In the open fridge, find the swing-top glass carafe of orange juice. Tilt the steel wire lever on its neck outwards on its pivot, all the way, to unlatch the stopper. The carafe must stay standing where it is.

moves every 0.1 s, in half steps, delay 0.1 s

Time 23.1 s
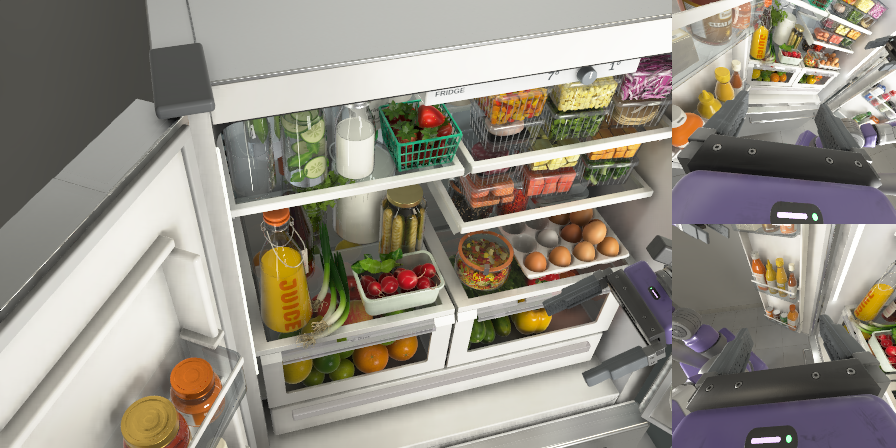C545 R570676368412543480475494597094e638677312 L482676298519543588597480489094e525666197

hold
R488504509504502501500
R472510521512502501500
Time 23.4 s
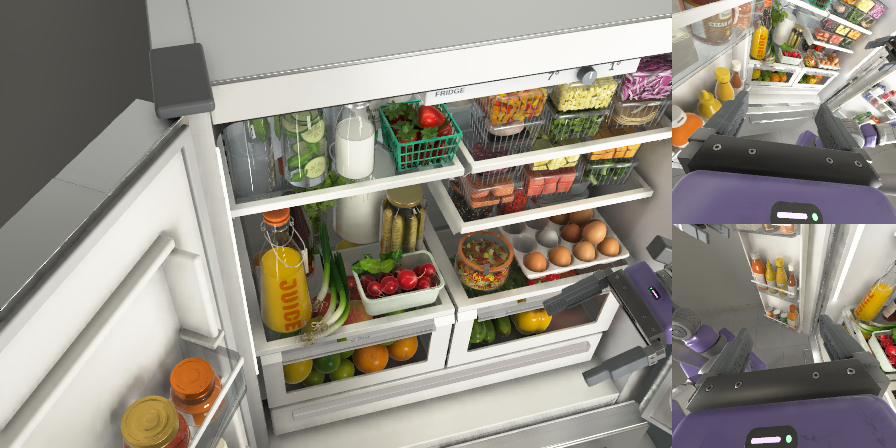C545 R569676369412543481476493597094e638677312 L482676298519543588597480489094e525666197

R451516538520504500500
R433522555527508498500
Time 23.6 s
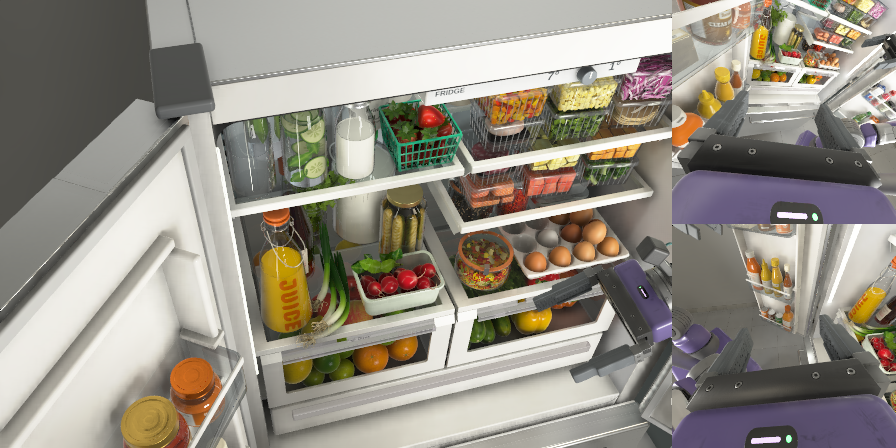C545 R564678373412545486477486596094e637675314 L482676298519543588597480489094e525666197

R425528563531512498500
R422528567534512501500e485488526
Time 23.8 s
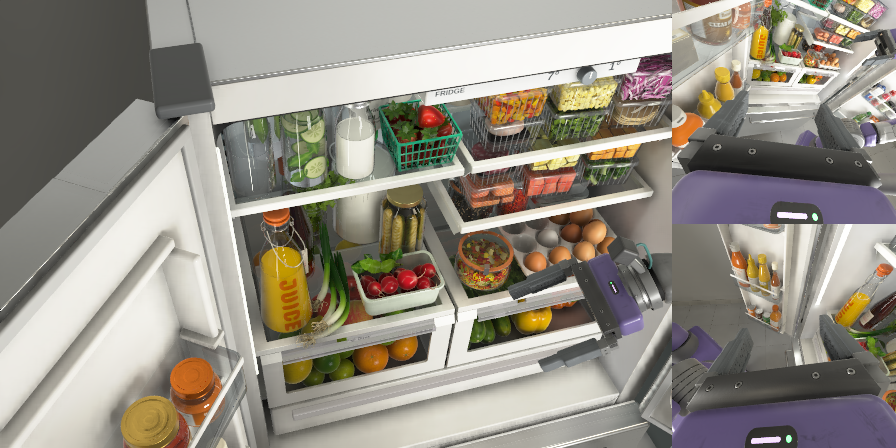C545 R558680378412546492480478595094e635674315 L482676298519543588597480489094e525666197

R422526567534512501500e483488532
R422526567534512501477e479486534
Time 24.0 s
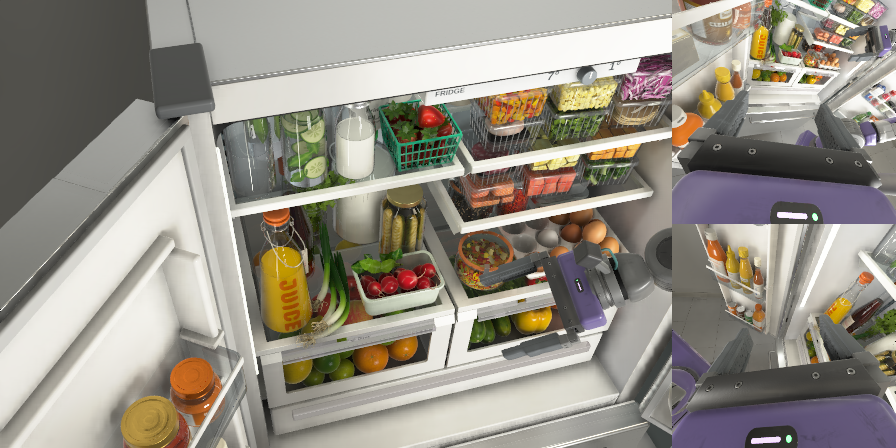C545 R547684387411546504484463591094e632672320 L482676298519543588597480489094e525666197

R421526565536510502500
R423524562536510499500
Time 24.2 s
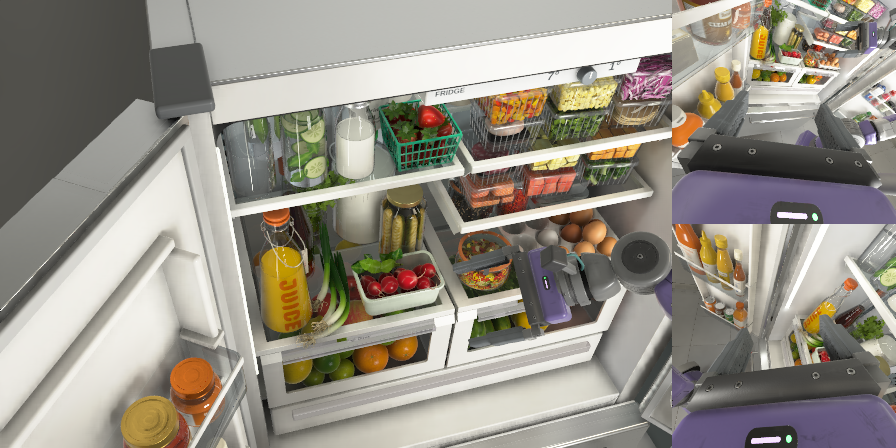C545 R541686393412545511487454588094e631671322 L482676298519543588597480489094e525666197

R425522559536512499500
R428522556534512498500
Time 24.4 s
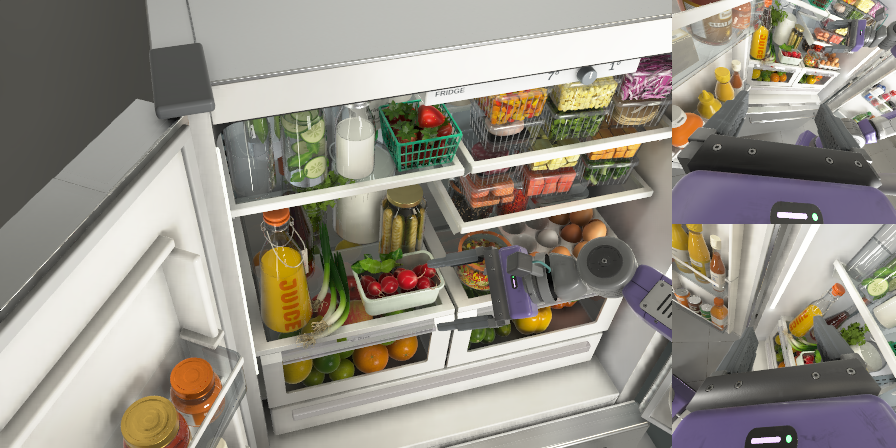C545 R532689399412544520490442581072e628669326 L482676298519543588597480489094e525666197

R432524554534514495500
R435522553535514494500
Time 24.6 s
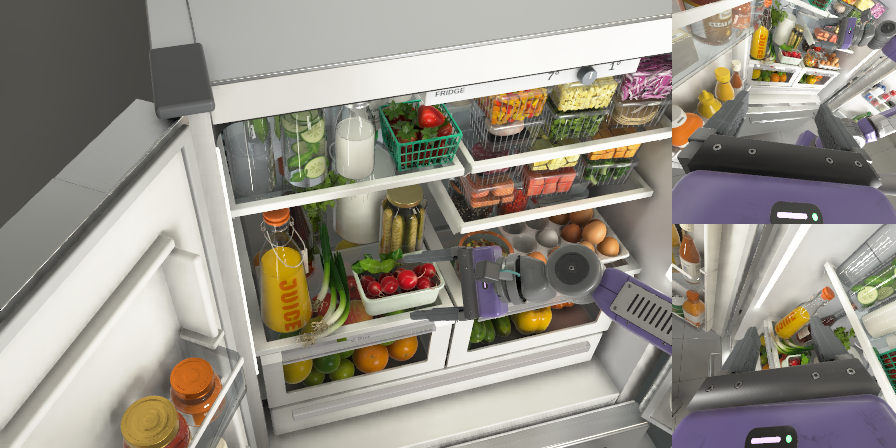C545 R524691405414542529492433574071e624667330 L482676298519543588597480489094e525666197

R437520550533514492500
R441520548533516492500
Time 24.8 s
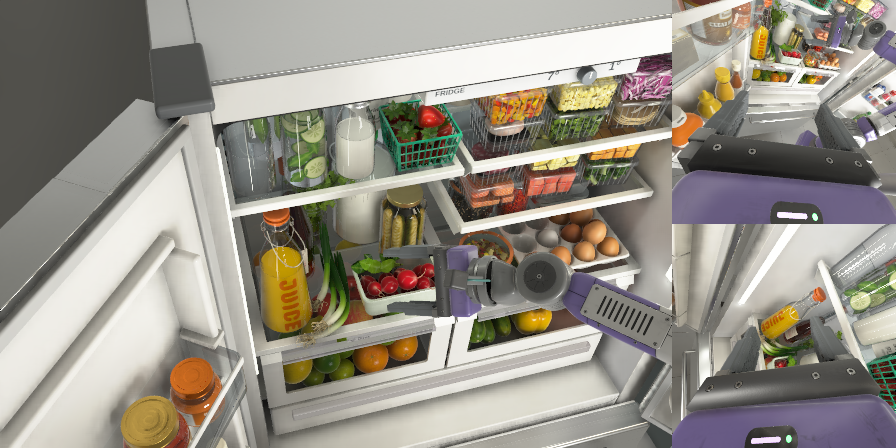C545 R515694412418539541494422562071e616664336 L482676298519543588597480489094e525666197

R444518545532518494500
R443516542530518493500
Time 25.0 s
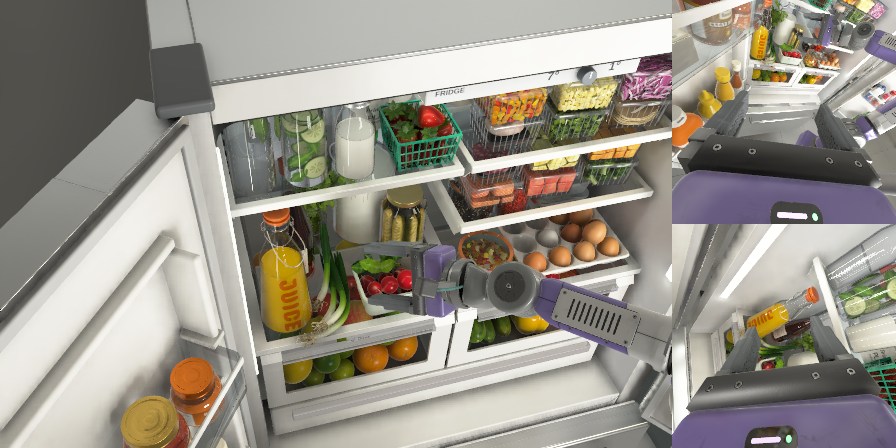C545 R511696416420537548495417555071e613663337 L482676298519543588597480489094e525666197

R443516542532516491500
R444516541533516492500
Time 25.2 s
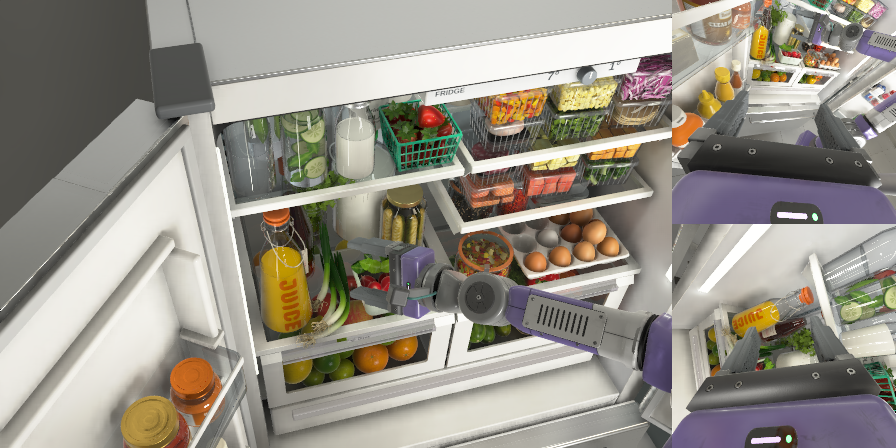C545 R504698421425533557496411545071e606661340 L482676298519543588597480489094e525666197

R444514538532518494500
R444516538530518493500
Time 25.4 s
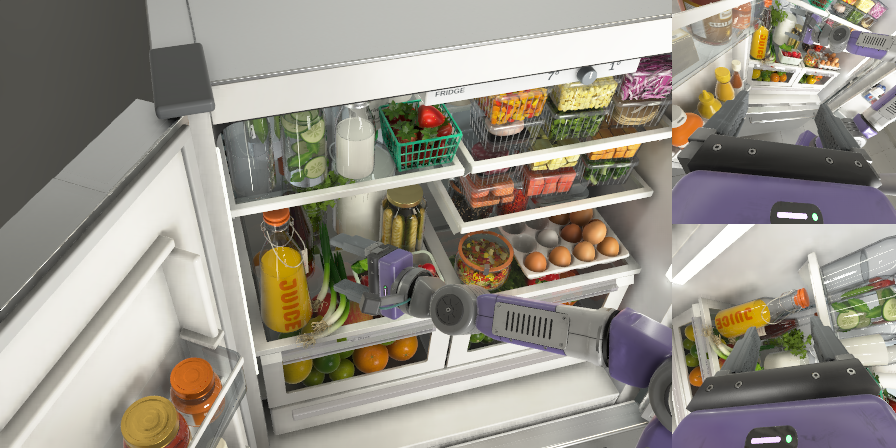C545 R498699425429527565495406534071e598660343 L482676298519543588597480489094e525666197

R449514534528516493500
R457512528525514494500
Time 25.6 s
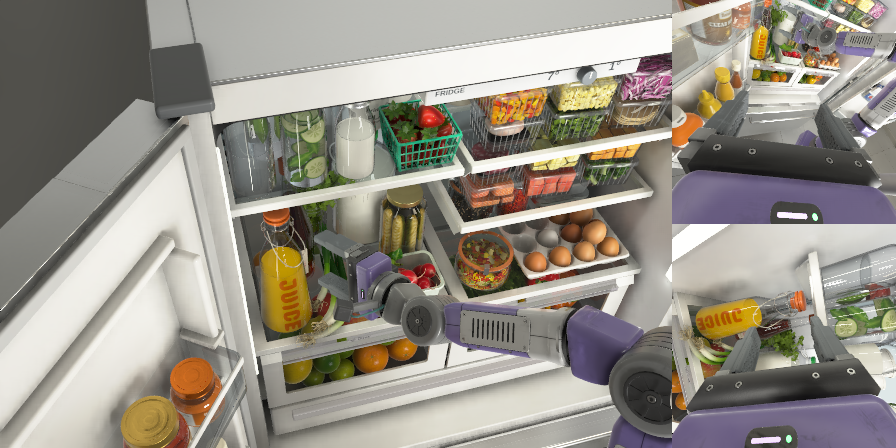C545 R492701429435522573494403524071e588659345 L482676298519543588597480489094e525666197

R470508520519512494500
R482504511514508495500
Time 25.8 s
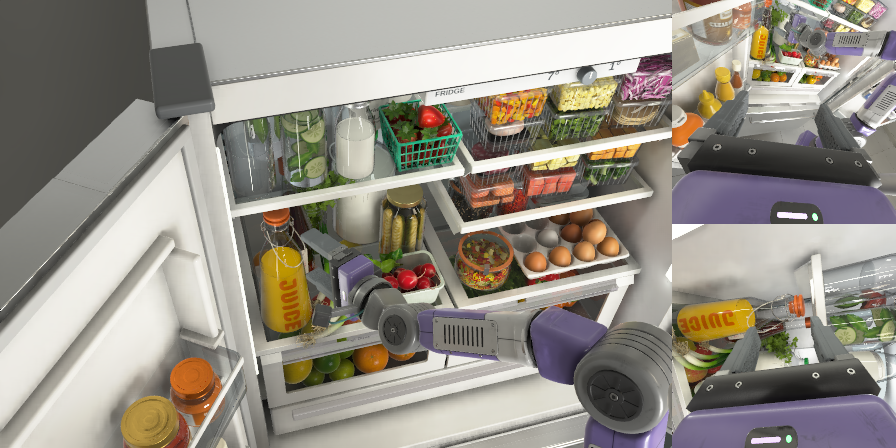C545 R487703433440516578493401514071e576659347 L482676298519543588597480489094e525666197

R491502506507504498500
hold
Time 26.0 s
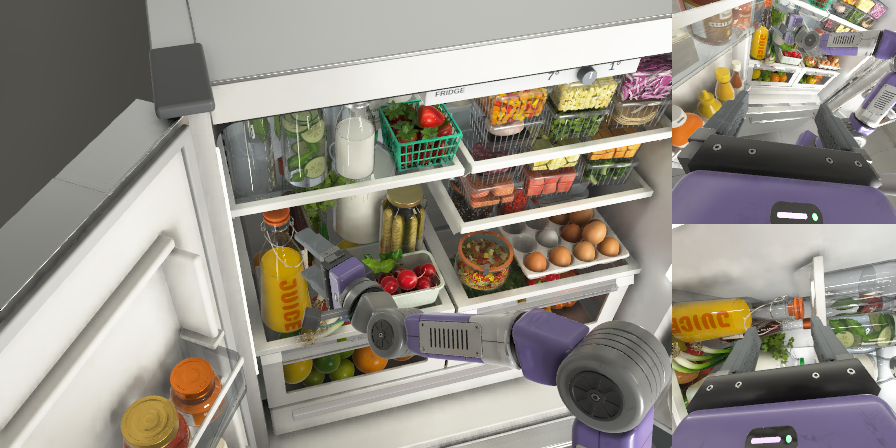C545 R486703433441514580492401511071e573660347 L482676298519543588597480489094e525666197

hold
R499500502
R490502510500502500500
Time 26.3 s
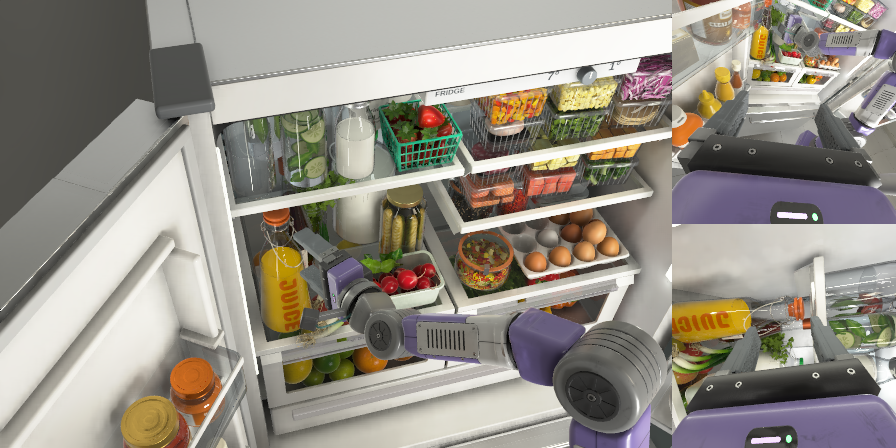C545 R486703433441514580492401511071e573660347 L482676298519543588597480489094e525666197

R481506518500506500500
R475506526500506500500
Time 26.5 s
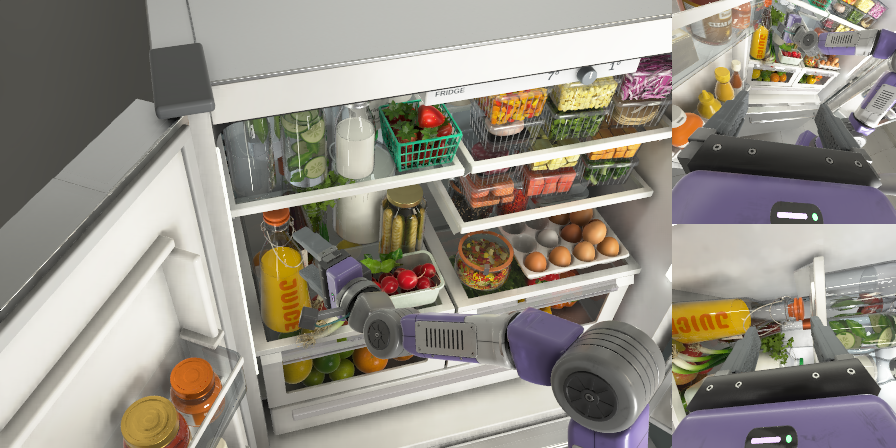C545 R484703435442514581492401511071e570660348 L482676298519543588597480489094e525666197

R473504532500506500500
R476502532
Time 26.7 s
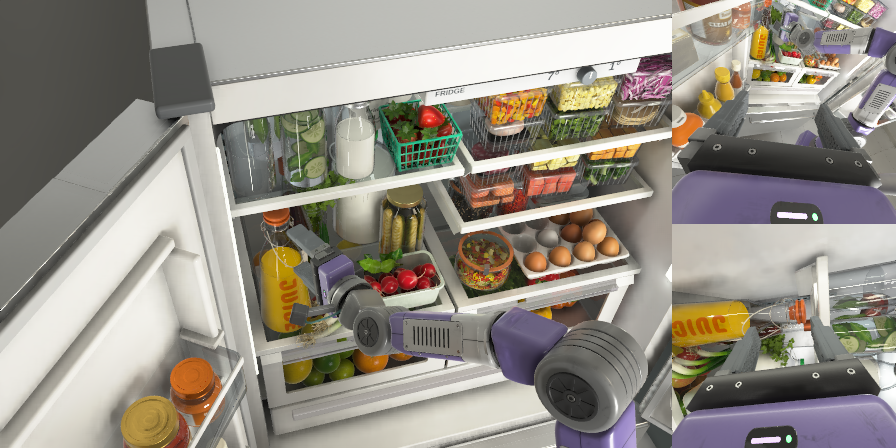C545 R481704438444514582492401511071e565662349 L482676298519543588597480489094e525666197

R481502528
R485500524
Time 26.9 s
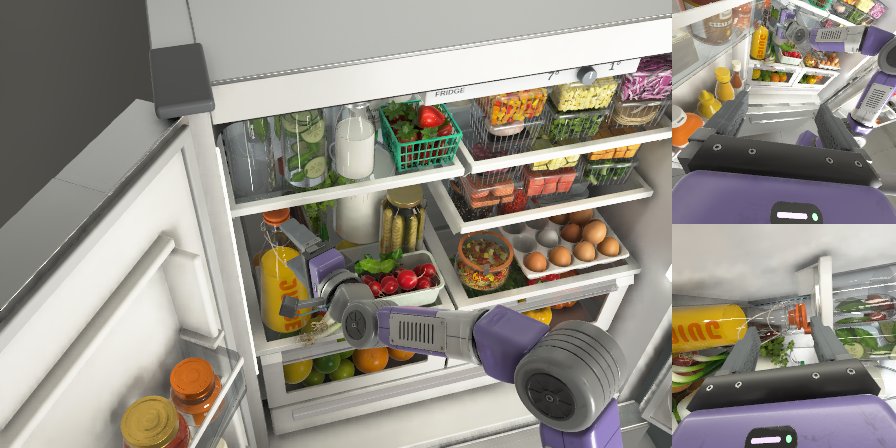C545 R479704441445514582492401512071e563662349 L482676298519543588597480489094e525666197

R487500518
R489498514
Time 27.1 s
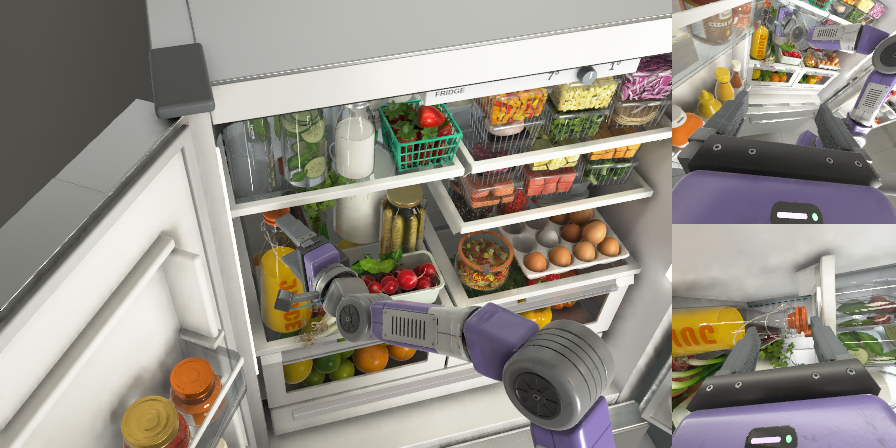C545 R478704443445514582492401512071e560663350 L482676298519543588597480489094e525666197

R490496513
R494496511
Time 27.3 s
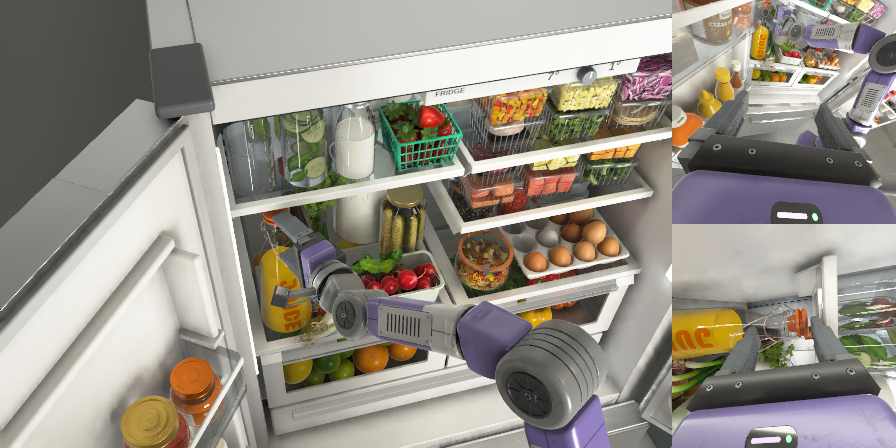C545 R476704446445514582492401511071e558665351 L482676298519543588597480489094e525666197

R495500506
R498500503
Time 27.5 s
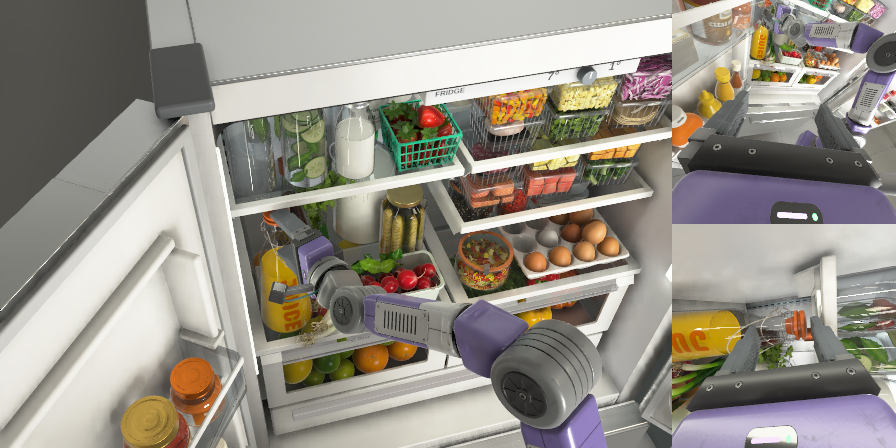C545 R475703447445514582492401512071e557665352 L482676298519543588597480489094e525666197

hold
hold
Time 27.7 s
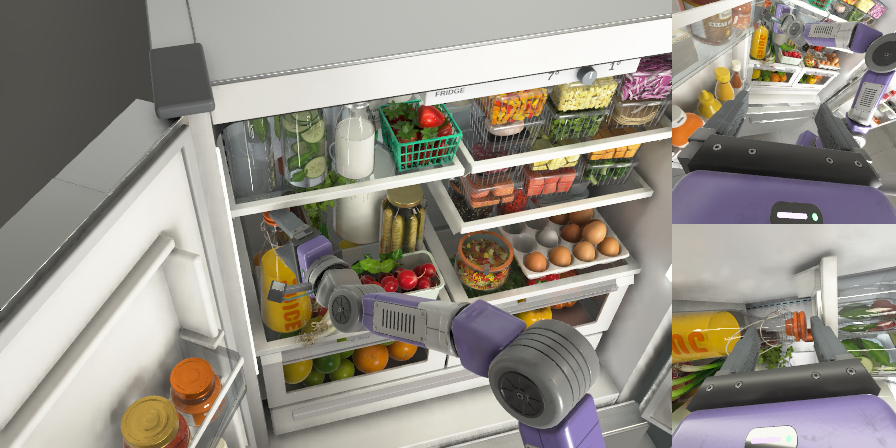C545 R475703447445514582492401512071e557665352 L482676298519543588597480489094e525666197

R500502500500500500496
R502504501500500500475
hold
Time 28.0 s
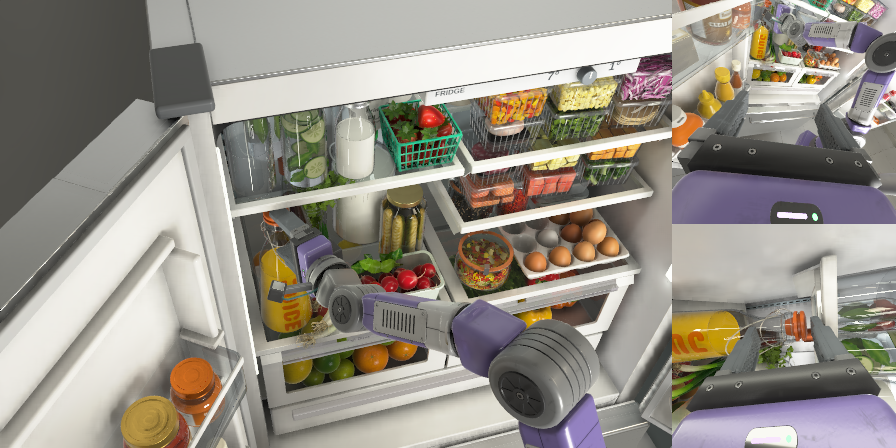C545 R475704447445514582492401512071e557665352 L482676298519543588597480489094e525666197

hold
hold
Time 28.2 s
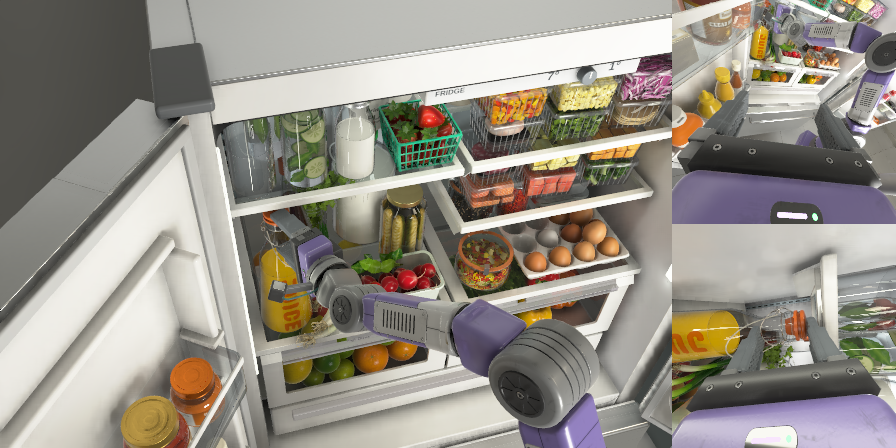C545 R476702447445512583493401510048e558665352 L482676298519543588597480489094e525666197

hold
R496516502497500498500
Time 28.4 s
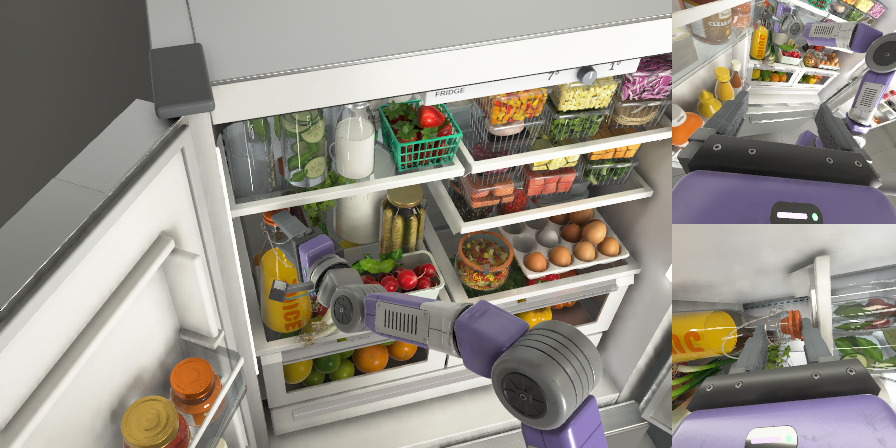C545 R476702447445512583494401510048e558665352 L482675298519543588597480489094e525666197

hold
hold
